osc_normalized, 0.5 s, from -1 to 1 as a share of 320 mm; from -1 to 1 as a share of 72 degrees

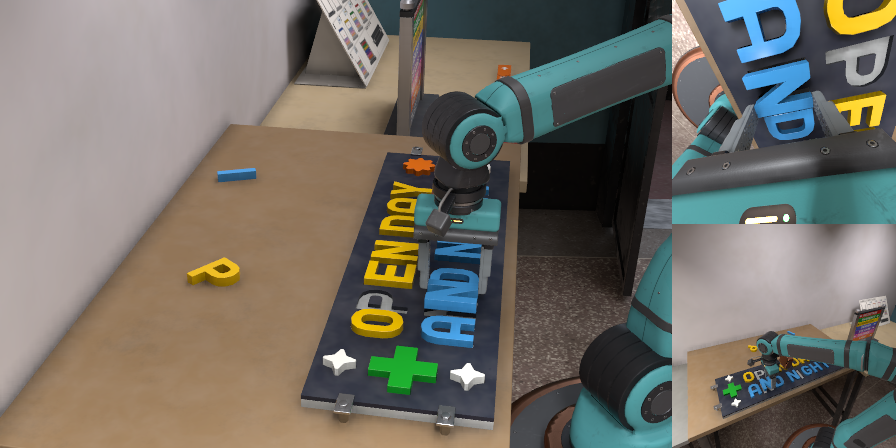R 371 156 50, 0 -1 -100, 100 -9 0, 69. Base. Camera 419 1253 718, 9 -88 -47, -99 -10 0

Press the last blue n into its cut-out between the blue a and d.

[-0.003, -0.001, -0.022, 0.000, 0.000, 0.000, -0.08, 0.000, 0.000, 0.000]
